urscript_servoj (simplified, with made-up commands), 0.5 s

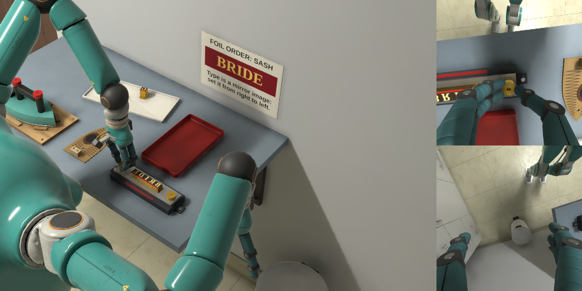R joints 100 113 -60 119 116 -100 -55, 351 -396 221, 0 0 -100, 0 100 0, 126, tips 0 -75 146, 12 74 147, -12 74 147. L joints 153 47 -137 127 -62 38 173, 367 114 56, -1 1 -100, -11 99 1, 15, tips 0 17 146, 12 -15 147, -12 -16 147. Torso joints 431. Base. Camera -139 -946 1207, 46 57 -68, 80 -61 3
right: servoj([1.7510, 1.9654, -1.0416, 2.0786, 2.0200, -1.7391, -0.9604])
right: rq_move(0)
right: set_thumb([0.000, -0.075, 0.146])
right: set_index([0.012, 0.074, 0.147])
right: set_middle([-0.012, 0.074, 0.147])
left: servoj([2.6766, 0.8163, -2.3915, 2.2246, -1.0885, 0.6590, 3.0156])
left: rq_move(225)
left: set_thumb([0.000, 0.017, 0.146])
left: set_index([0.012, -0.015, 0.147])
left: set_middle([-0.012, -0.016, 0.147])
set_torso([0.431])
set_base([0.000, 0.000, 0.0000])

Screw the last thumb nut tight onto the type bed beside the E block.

right: servoj([1.7545, 1.9660, -1.0382, 2.0771, 2.0219, -1.7430, -0.9601])
left: servoj([2.6880, 0.8042, -2.4102, 2.2248, -1.0744, 0.6392, 3.0032])
left: rq_move(254)
left: set_thumb([0.000, 0.011, 0.144])
left: set_index([0.012, -0.011, 0.146])
left: set_middle([-0.012, -0.011, 0.145])
set_torso([0.430])
